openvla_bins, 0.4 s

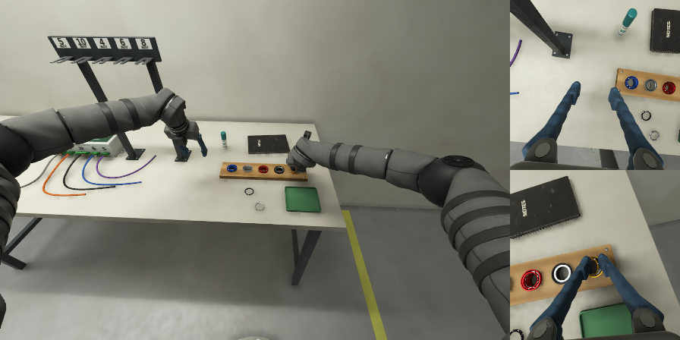R 183 -14 870, 9 17 98, 99 6 -10, 15. L -235 -73 784, 3 41 91, 100 5 -5, 60. Camera 1431, 0 -73 -69

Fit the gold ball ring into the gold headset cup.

133 116 118 126 133 123 113 128 128 128 128 128 128 123
